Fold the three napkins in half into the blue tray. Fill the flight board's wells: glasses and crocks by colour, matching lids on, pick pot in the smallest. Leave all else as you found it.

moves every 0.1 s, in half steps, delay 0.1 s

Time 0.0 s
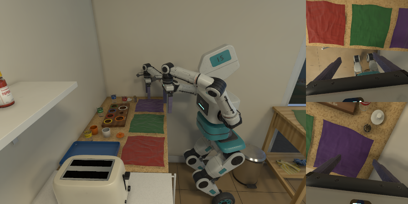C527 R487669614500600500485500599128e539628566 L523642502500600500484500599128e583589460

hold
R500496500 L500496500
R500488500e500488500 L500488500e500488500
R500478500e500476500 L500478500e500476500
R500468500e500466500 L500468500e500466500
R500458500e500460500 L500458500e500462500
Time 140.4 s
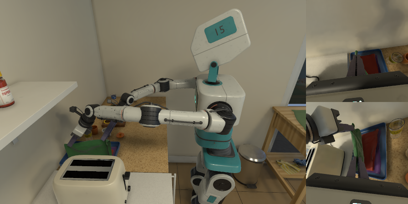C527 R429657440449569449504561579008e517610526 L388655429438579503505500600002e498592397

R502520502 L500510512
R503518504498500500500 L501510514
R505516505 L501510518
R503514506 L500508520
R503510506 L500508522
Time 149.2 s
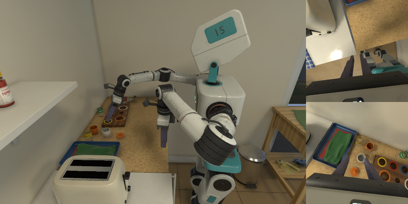C527 R426647482454588491480500598059e519594531 L513639408499600500518500598024e541580339

hold
hold
hold
hold
R500500502
R501500504 B500500501
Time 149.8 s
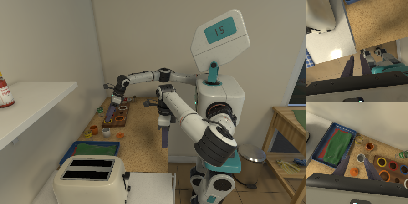C527 R426647482454588491481500598059e519594531 L514639408500600500518500598024e541580339

L502500500 B500500503
R500500502 L502500498500498500500 B500500504
R501500504 L501500496 B500500505
R500500510500502500500 L502500498 B500500506
R500500512 L504500497 B500500508
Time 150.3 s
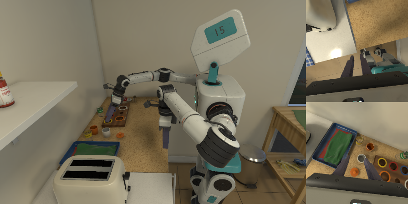C527 R426647481454588491480500598059e518594531 L514639407500600500516500599024e543581338

R503500514500502500500e503492514 L503500495500498500500 B500500509
R503500518500504500500 B500500510
R502500522500504500500 L502500498 B500500511
R503500524500504500500 L502500498 B500500513
R501500526500504500500 L503500495 B500500514
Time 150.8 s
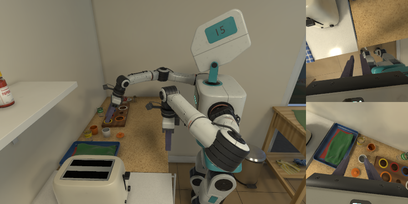C527 R426647479454588490479500598059e516593532 L517639403500600500512500599024e548581335

R503498528500504500500 L503500495500498500500 B500500515
R504500532500506500500 B500500516
R505500534500506500500 L502500500 B500500517
R503500538500506500500 L502500498 B500500517
R504500540500508500500 L502500498 B500500518
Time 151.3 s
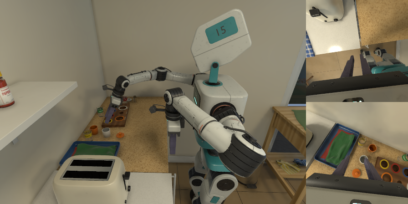C527 R426647477454588490478500597059e513593534 L522639398500600500505500600024e557582332

R504500542500508500500e508492533 L502500498500498500500 B500500520
R504500542500506500500 L502500498 B500500521
R504498544500506500500 L502500498 B500500521
R505500548502508498500 B500500521
R504500552500510498500 L502500500 B500500522
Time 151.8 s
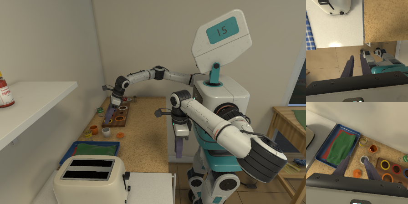C527 R425647476454588489477500597059e509592537 L527639391500600500496500600024e568583329

R504500550500508500500 B500500523
R506500550500508500500 L502500498 B500500523
R506500552500510500500e512492539 L502500498 B500500523
R505500556500510500500 L502500500498498500500 B500500524
R505500556500508500500 L502500500 B500500524
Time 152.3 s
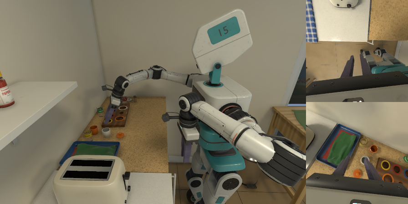C527 R425647475454588489477500597059e505591540 L534639385500600500487500599024e580584327

R505502556500508500500 L500500500500500500500 B500500524
R505500556500510500500 B500500524
R507500556502510498500 B500500525
R507500556502510498500 L502500500 B500500525
R505500556500510500500e516494540 B500500524
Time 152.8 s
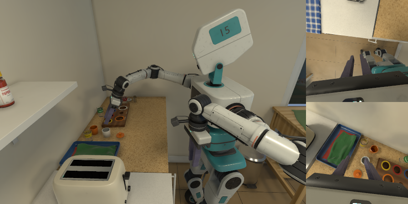C527 R425647475454588489476500597059e501591543 L542639380500600500477500597024e593584326

R505500558500510500500 B500500524
R505500558500510500500 L498500500 B500500524
R505500556500510500500 B500500523
R505500556500510500500 B500500523
R505500556500510500500 B500500522
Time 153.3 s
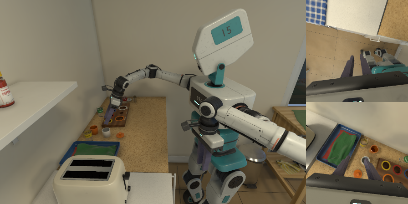C527 R425647474454588489476500597059e497591545 L549639375500600500468500595024e605584326

R504500554500508500500 B500500522
R504500552502508500500 L498500500 B500500521
R504500552502508500500e516496531 B500500521
R504502552500508498500 L498500500 B500500520
R505500548500508498500 L498498502500502500500 B500500519
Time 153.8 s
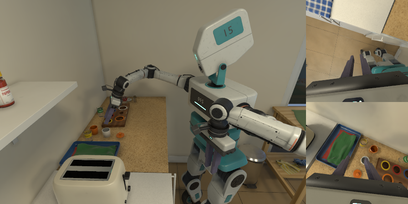C527 R425647475454588489476499597059e495592547 L557639371500600500461500592024e616583327

R505500548500510500500 B500500518
R505500546500508500500 L498500500 B500500518
R504500542500506500500 L498502500 B500500517
R504500540500506500500 L496500501 B500500515
R504500540500508500500 L496500501 B500500514
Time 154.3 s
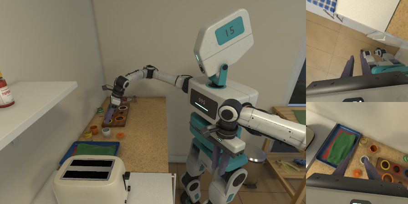C527 R426647476454588489476500597059e493593549 L563639369500600500455500589024e625583329

R503500538502508500500 L496500503500502500500 B500500513
R503500534502506500500 L496500501 B500500512
R502500530500504500500 L496500501 B500500511
R501500528500504500500 B500500510
R503500526500506500500 L496500501 B500500509
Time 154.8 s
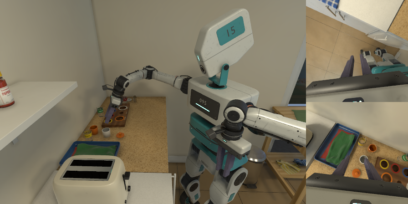C527 R426647477454588490478500597059e492595550 L566639368500600500451500587024e631582331

R502500522 L496500501500502500500 B500500507
R502500520500504500500 L496500501 B500500506
R502500520 L496500503 B500500505
R501500516500502500500 L496500501 B500500504
R502500512 L496500501500502500500
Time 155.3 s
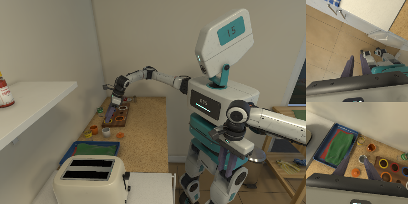C527 R426647479454588490479500598059e492596551 L568639367500600500450500587024e633581332

R502500508500502500500 L496500501
R500500508 L496500501
R501500506 L496500501500502500500
hold
R500500500
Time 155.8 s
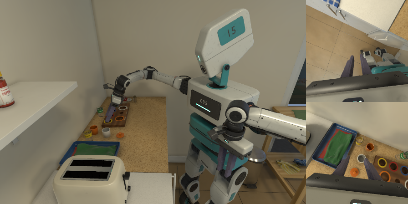C527 R426647481454588491480500598059e493596553 L567639367500600500451500587024e632580332

hold
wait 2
R487502498
R473504495
R462506493
R456510492
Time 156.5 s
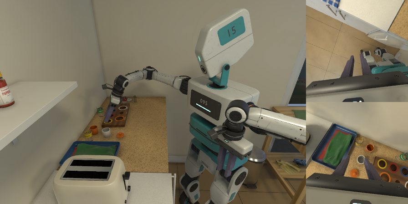C527 R423647481454588491480500598059e492596551 L567639367500600500451500587024e632580332

R454514493
R454516493500502500503
R454518493
R456520492
R456522492
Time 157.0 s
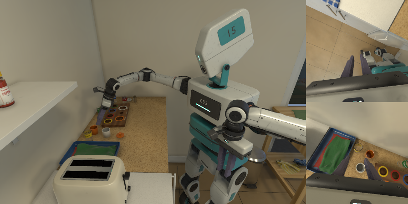C527 R410651479454589491480500598059e488597544 L567639367500600500451500587024e632580332

R458524492
R460528494
R462530493e488504472
R464534493
R466534492
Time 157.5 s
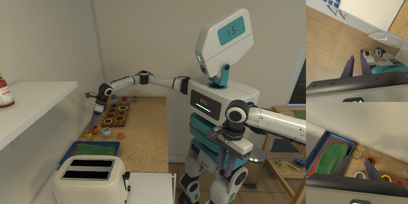C527 R399659477454589491480500598062e484599535 L567639367500600500451500587024e632580332

R469538496
R473540495
R479544496
R481544496
R485534497
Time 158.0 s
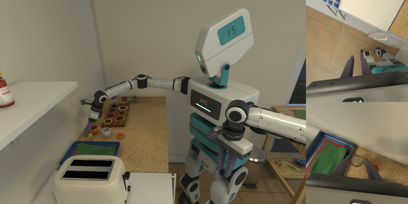C527 R391670475454589491480500598062e481604527 L567639367500600500451500587024e632580332

R491524498
R496512499
hold
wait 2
R500498500500500500496
hold
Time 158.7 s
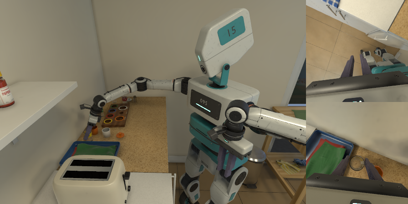C527 R389675475454588491480500598062e480607524 L567639367500600500451500587024e632580332

hold
hold
hold
R500500500500500500496
hold
R502502500500500500496
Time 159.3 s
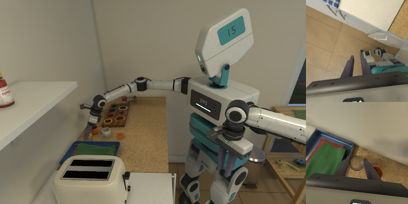C527 R389675475454588491480500598054e480607524 L567639367500600500451500587024e632580332

hold
R500500500500500500496
hold
R500500500500500500496
R500500500
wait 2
R500482500
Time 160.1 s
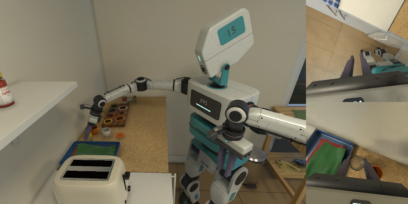C527 R389675475454588491480500598049e480607525 L567639367500600500451500587024e632580332

R500464500
R500446500
R503438504e501470504
R507438517500502500500e508468521
R513448534500504500500e511476535
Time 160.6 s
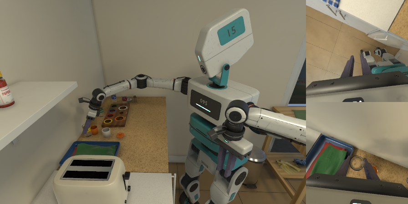C527 R389663475454588491481500598049e480602526 L567639367500600500451500587024e632580332

R520470549500508500500
R524488559500510500500
R524498562500512500500
R524498562500512498500
R524500562500512498500
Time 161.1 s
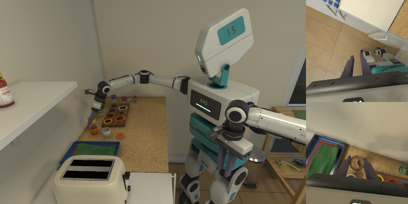C527 R395657490453588495489500599049e485599539 L567639367500600500451500587024e632580332

R524500562500512500500
R525500564500514500500
R527500564500512500500
R526500562500510500500
R524500562500510498500
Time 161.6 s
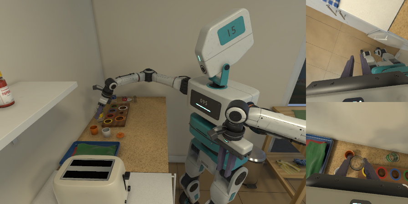C527 R402657508452588500501500600049e493601552 L567639367500600500451500587024e632580332

R524502562502510498500
R524508559502508500500
R520526549500504500500
R515544536500502500500
R508544519500502500500
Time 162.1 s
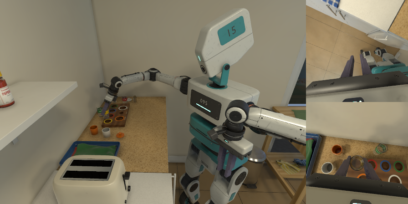C527 R408661523453588504508500600049e501603563 L567639367500600500451500587024e632580332

R503532506
R500516500
hold
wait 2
R502502498
R502506498
